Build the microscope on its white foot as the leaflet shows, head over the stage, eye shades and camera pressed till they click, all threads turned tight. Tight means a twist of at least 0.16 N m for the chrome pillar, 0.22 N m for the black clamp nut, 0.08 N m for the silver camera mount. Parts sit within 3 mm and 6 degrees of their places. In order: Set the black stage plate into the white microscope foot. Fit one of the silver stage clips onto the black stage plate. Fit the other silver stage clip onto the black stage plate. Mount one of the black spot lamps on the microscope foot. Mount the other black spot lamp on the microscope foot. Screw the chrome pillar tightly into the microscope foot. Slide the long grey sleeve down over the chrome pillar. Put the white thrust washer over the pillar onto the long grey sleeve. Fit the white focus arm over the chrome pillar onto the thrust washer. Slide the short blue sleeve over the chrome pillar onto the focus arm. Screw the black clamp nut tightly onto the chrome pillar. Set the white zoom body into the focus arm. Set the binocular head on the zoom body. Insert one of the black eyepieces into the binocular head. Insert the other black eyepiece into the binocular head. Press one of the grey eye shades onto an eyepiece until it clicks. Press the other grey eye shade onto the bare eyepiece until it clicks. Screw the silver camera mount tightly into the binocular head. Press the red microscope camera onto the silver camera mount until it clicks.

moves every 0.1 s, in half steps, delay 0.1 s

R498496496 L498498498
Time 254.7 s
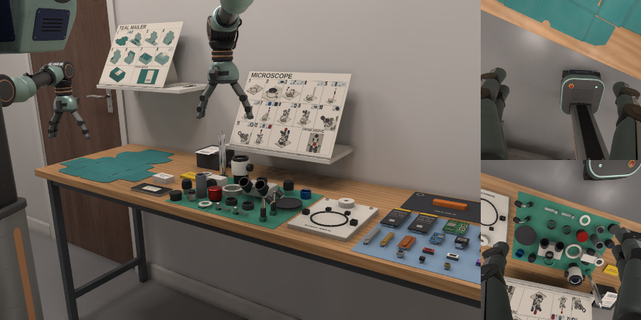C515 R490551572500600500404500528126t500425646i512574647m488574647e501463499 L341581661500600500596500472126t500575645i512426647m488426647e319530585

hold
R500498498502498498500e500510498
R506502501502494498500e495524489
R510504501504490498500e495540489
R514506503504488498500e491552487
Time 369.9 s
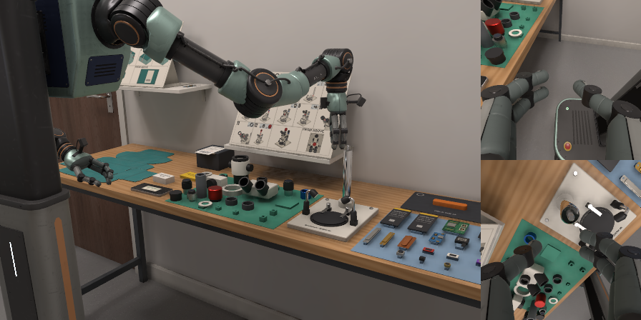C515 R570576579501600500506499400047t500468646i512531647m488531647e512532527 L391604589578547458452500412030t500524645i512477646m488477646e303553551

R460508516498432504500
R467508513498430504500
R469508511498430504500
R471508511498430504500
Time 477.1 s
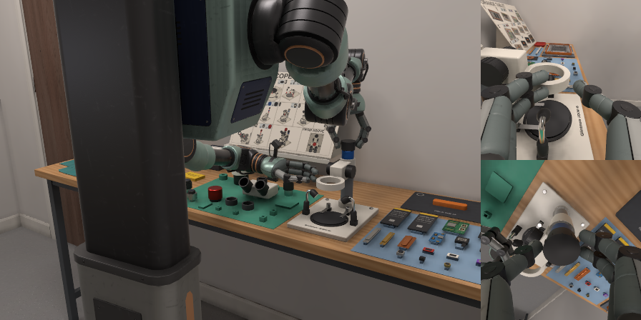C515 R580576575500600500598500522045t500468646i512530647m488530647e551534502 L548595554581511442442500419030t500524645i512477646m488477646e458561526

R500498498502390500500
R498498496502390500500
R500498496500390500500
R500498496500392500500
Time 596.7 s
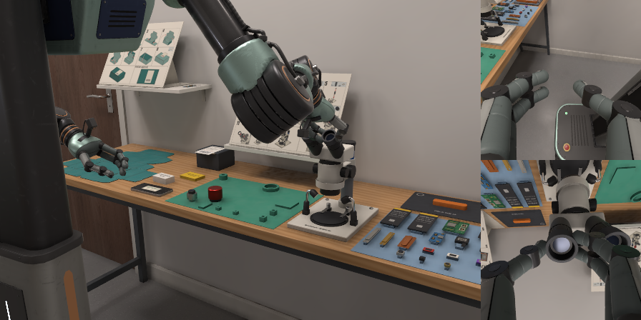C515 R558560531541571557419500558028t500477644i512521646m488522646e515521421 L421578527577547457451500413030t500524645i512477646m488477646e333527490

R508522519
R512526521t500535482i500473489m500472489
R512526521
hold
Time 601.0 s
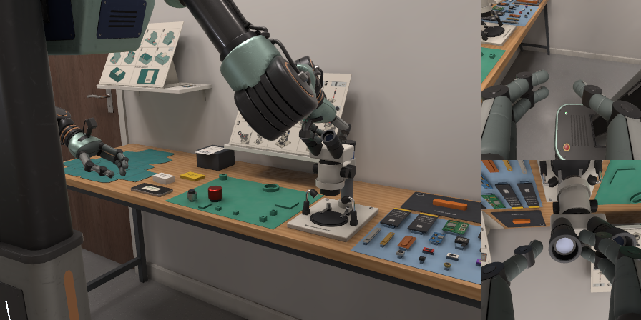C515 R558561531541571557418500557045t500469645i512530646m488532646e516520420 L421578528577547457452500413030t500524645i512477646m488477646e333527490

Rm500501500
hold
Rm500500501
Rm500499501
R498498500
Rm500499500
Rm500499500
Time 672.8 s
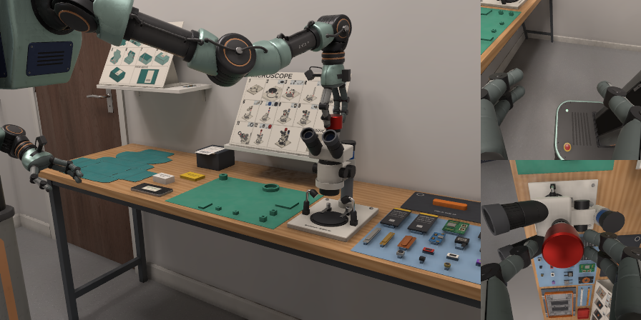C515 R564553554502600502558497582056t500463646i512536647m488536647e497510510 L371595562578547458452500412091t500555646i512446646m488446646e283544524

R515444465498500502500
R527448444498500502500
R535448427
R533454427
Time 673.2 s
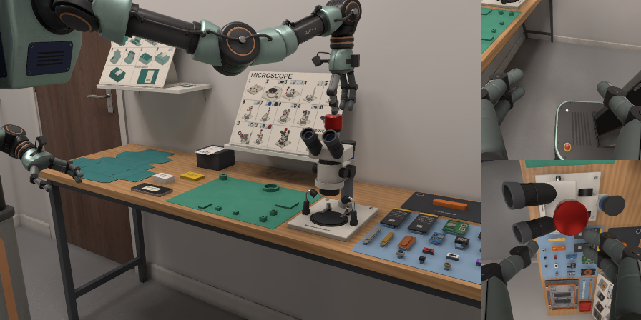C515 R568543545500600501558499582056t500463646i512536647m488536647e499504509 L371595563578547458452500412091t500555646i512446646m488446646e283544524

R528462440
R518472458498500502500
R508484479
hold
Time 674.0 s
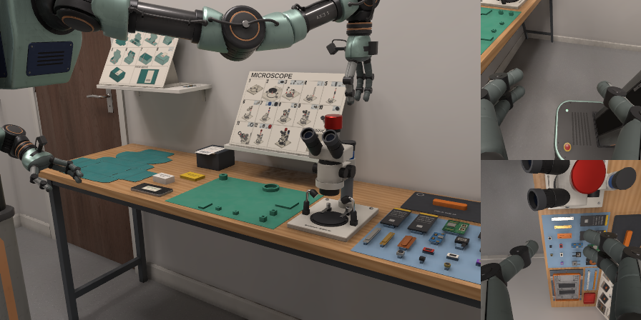C515 R574536534499600500558501582056t500463646i512536647m488536647e503496506 L371595562578547458452500412091t500555646i512446646m488446646e283544524

hold
hold
hold
hold
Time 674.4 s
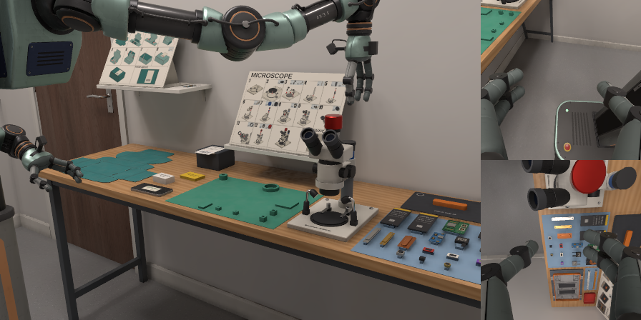C515 R574536534499600500558500582056t500463646i512536647m488536647e503496506 L371595562578547458452500412091t500555646i512446646m488446646e283544524

hold
hold
hold
hold
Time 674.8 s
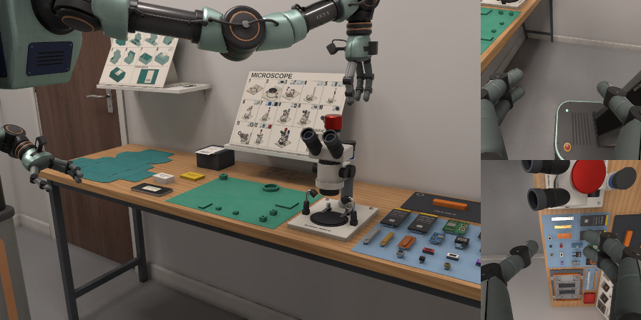C515 R574536534499600500558501582056t500463646i512536647m488536647e503496506 L371595562578547458452500412091t500555646i512446646m488446646e283544524

done
